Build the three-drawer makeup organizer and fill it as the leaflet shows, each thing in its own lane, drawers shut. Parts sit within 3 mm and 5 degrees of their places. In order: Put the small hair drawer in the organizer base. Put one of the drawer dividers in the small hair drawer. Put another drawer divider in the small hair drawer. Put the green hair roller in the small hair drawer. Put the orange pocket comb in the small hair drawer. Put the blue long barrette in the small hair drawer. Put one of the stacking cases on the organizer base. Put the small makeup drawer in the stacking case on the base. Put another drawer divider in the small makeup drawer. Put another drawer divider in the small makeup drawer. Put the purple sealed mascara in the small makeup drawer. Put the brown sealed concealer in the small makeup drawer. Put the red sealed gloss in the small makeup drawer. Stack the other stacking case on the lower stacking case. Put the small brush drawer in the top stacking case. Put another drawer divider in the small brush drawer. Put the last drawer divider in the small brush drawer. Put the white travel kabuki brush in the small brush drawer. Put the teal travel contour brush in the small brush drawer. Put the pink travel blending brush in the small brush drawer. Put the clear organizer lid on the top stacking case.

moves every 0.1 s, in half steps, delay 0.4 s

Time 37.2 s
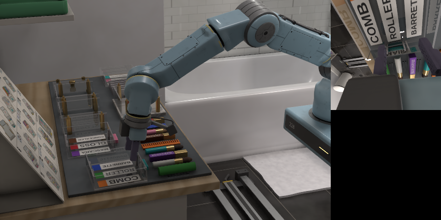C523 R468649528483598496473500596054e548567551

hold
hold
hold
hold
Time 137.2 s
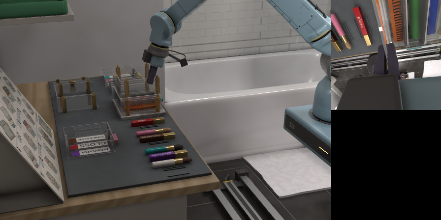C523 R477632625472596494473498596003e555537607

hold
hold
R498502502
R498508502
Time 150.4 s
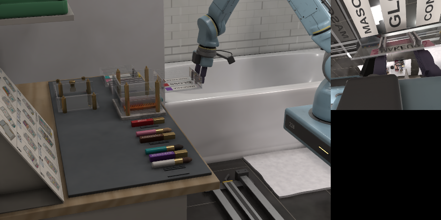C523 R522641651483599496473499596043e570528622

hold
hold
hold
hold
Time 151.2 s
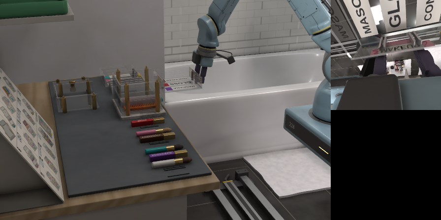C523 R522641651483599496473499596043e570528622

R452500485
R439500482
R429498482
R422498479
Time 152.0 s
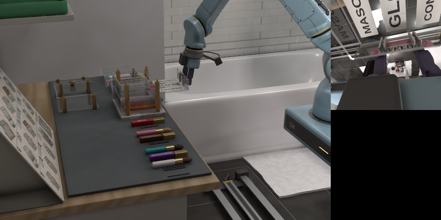C523 R508641647484599496474499596043e563532618

R467500490
R478500494
hold
R498502498500500500511
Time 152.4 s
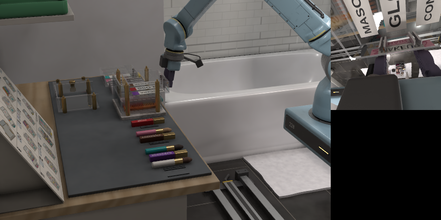C523 R492641642484599496473499596043e554539614

hold
R500500500
hold
hold
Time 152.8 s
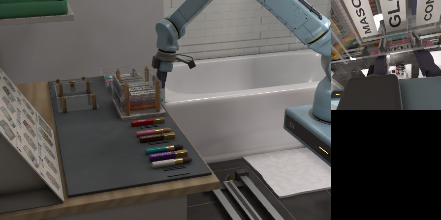C523 R487642641483599496473499596043e552542613

hold
hold
hold
hold
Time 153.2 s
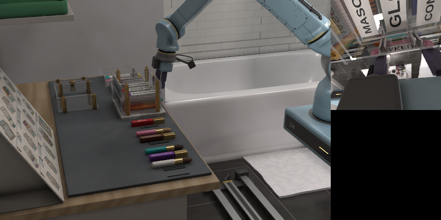C523 R487642641484599496473499596054e552542613

hold
hold
hold
hold
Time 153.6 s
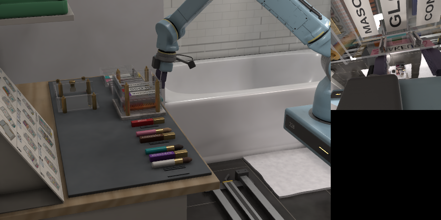C523 R487642641484599496473499596054e552542613

hold
R500480498
R501460496
R501440496
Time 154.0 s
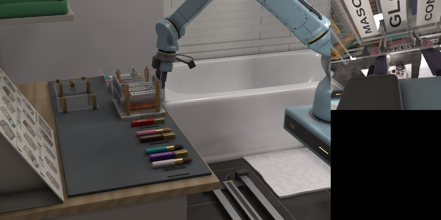C523 R487642641484599496473499596054e552542613

R496434493500500498500
R490444471503500493500
R481460447503500487460e493502448
R474478426505498483460
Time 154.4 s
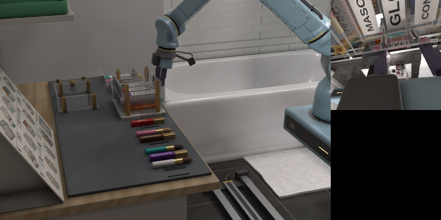C523 R487637641484599496474499596054e553540612

R474488424506498480460
R479500439505500485463
R486508462502500491500
R495506485501500496500
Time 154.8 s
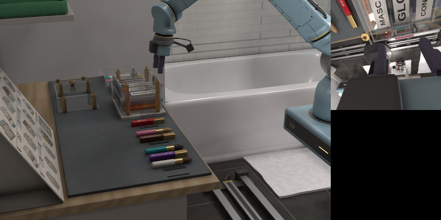C523 R485625634488599498474499596054e556537605

R499502494
hold
hold
hold
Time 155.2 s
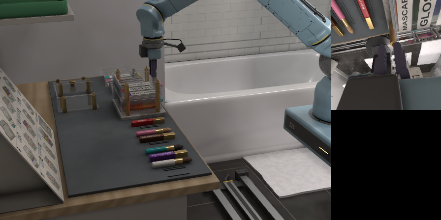C523 R481625621499600501473499596009e551541596

hold
B500499500
B500493500
B500481500
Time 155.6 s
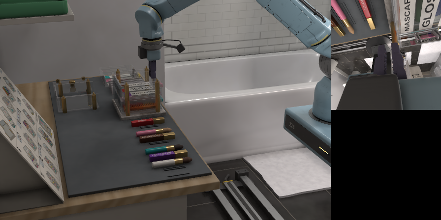C523 R480625621500600501473498596010e551542596

B500468500
B500457500
B499449500
B499443500
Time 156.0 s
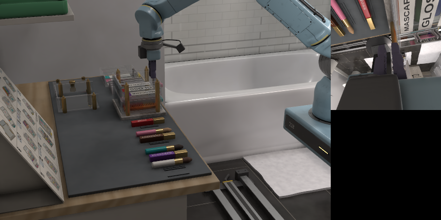C523 R480625621500600502473498596010e551542597

R500500502 B500439500
B500437500
B500440499
B500446500
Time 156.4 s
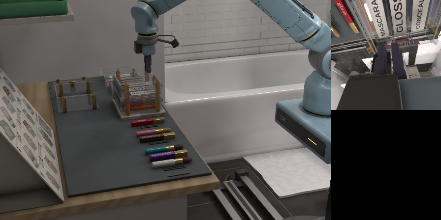C523 R476625638500600502473498596010e546542614

B499454500
B499463500
B500474500
B500486500
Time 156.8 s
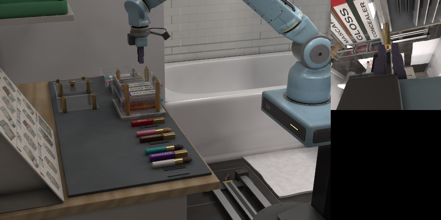C523 R468625664500600501473499596010e538542640

hold
hold
hold
hold
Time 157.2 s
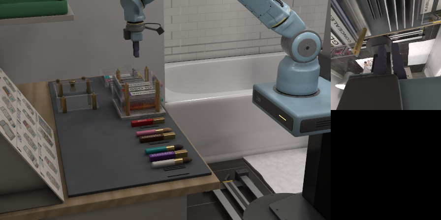C523 R464625681500600501473499596010e534542656

hold
hold
hold
hold
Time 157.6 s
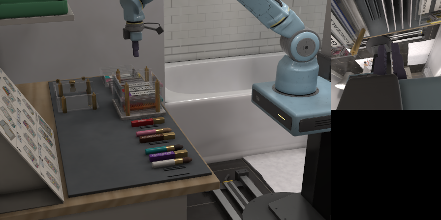C523 R463625681500600501473499596010e534542657

R500516500
R500534498
R500556498
R502570498
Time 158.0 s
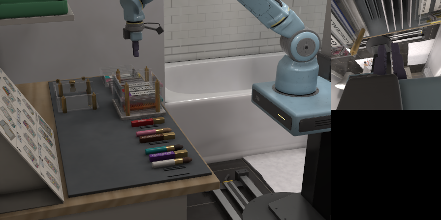C523 R463625682500600501473499596010e534542657

R502578500
R500572498
R500554498
R502536498
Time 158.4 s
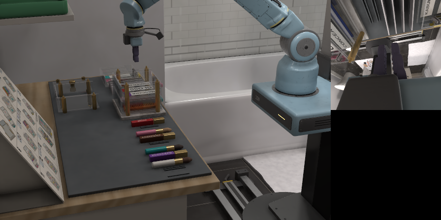C523 R463632681500600501473499596010e532544657

R502516500
R500504500
hold
hold
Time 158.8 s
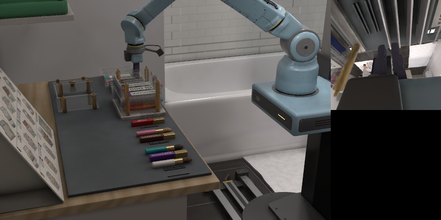C523 R463647681500600501473499596010e526551657

hold
hold
hold
hold
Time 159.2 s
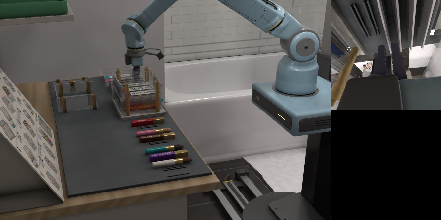C523 R463649681500600501473498596010e526552657

hold
hold
hold
hold
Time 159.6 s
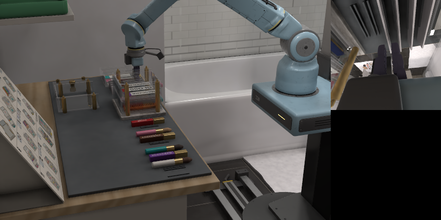C523 R463649681500600501473498596010e526552657

hold
hold
hold
R487506497
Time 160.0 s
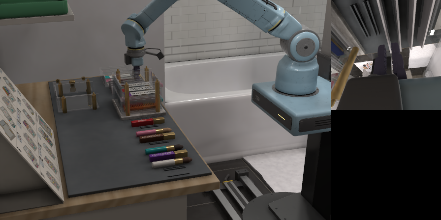C523 R463649681500600501473498596010e526552657

R474512493
R474522493
R483530495
R490528500
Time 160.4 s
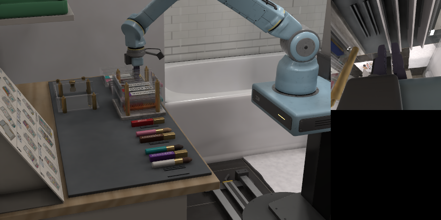C523 R463649681500600501473498596010e526552657

R497520505
R499510504498500502500
R500504502
hold
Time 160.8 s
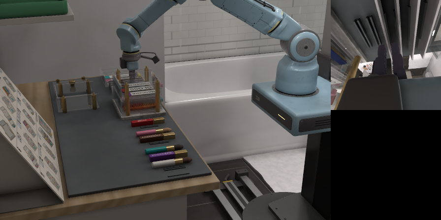C523 R459653680500600502473498596010e522557657

R500498500500500500490
R500500500
hold
hold
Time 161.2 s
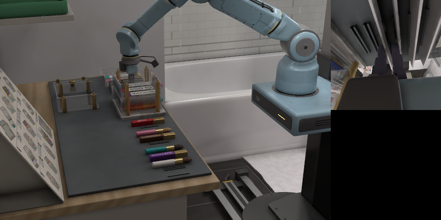C523 R458656680499600501473499596010e521559658

hold
hold
hold
hold
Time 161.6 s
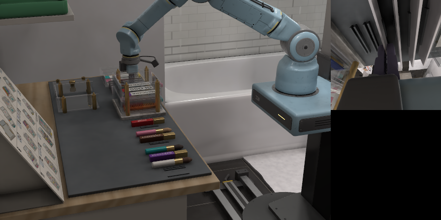C523 R458656680499600501473499596002e521559658

hold
hold
R500500498
hold
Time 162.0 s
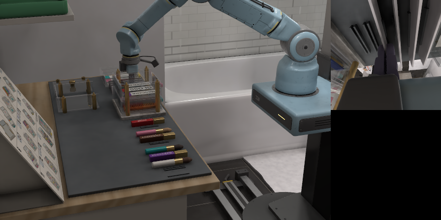C523 R458656680499600501473499596001e521559658

hold
hold
hold
hold
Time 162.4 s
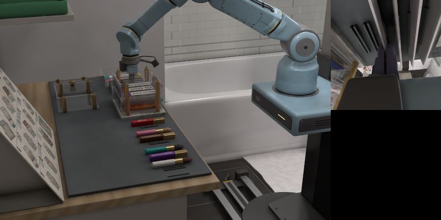C523 R458656680499600501473499596001e521558658

hold
hold
hold
hold
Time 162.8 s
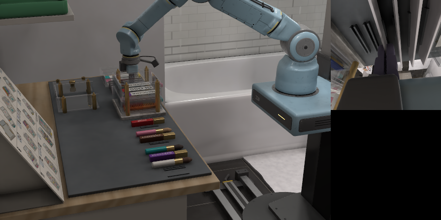C523 R458656680499600501473499596001e521559658

R500480498
R502456498
R501428496
R502412491
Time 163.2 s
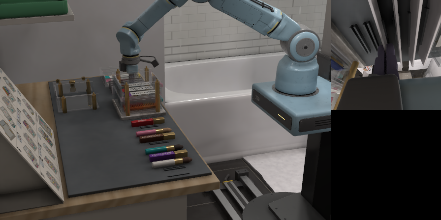C523 R458656680499600501473499596001e521559658

R506404478
R510408461500500502500e539452470
R513418442
R518432429500498502500
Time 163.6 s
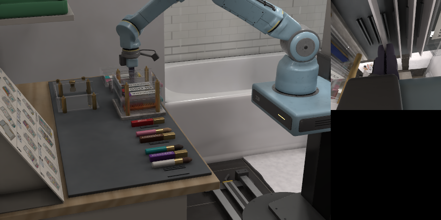C523 R458647680499600501473499596001e524554658

R520446420499500504500
R524458409499500504500
R525474403498500502500
R523490403499500504500
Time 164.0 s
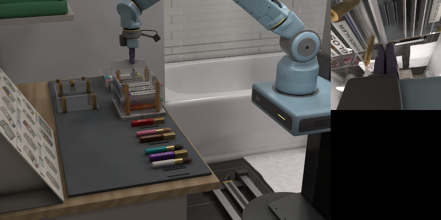C523 R461627671497600501473499596001e533543652

R522510410499500504500
R519528425498498502500
R512536450
R506534478
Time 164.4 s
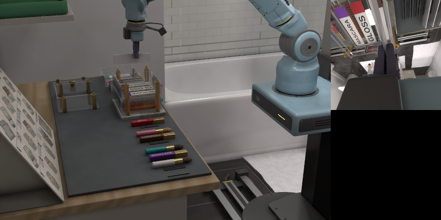C523 R465618653495600500473499596001e542536643

R501520496
R500506500
R500500502500500502500
hold
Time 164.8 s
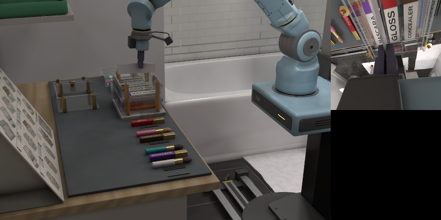C523 R469623637492600499472499596001e545535636

R500500500
hold
hold
hold
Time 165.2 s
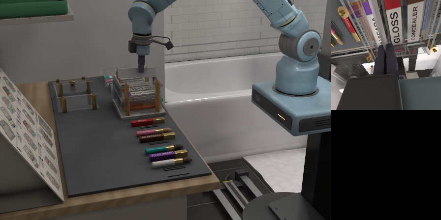C523 R470625636492600499473499596001e545536635

hold
hold
hold
hold
